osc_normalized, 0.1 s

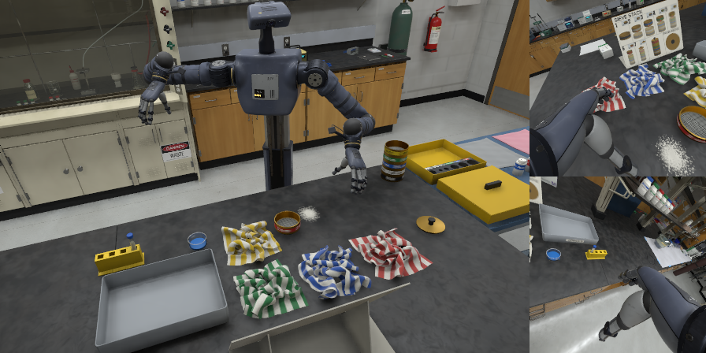R 439 -370 402, 0 0 -100, 96 -28 0, 96, tips 15 -12 123, 21 106 124, 4 106 125, -13 107 122, -28 104 102. L 469 375 172, 22 -33 -92, -85 -53 -1, 96, tips 15 27 115, 21 -120 115, 4 -120 117, -12 -121 113, -28 -117 92. Base. Camera 1608 365 899, -82 -22 -52, -22 97 -5

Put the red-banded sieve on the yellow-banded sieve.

[0.000, 0.000, 0.000, 0.000, 0.000, 0.000, -1.00, 0.000, 0.000, 0.000, 0.000, 0.000, 0.000, 0.000, 0.000, 0.000, 0.000, 0.000, 0.000, 0.000, 0.000, 0.000, 0.067, -0.103, -0.029, 0.005, 0.011, -0.043, -1.00, 0.000, 0.000, 0.000, 0.000, 0.000, 0.000, 0.000, 0.000, 0.000, 0.000, 0.000, 0.000, 0.000, 0.000, 0.000, 0.000, 0.000, 0.000]
